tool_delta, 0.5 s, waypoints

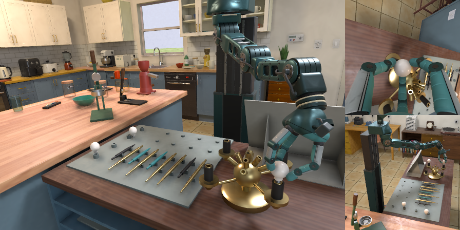R 244 305 468, -48 87 -12, -63 -25 73, 36, tips 0 -26 153, 23 13 152, -23 13 153. Base. Camera 481, -2 31 95, 100 6 0

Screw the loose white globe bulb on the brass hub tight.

R499501499504504484517t500490499i508504500m492504499 B500500500
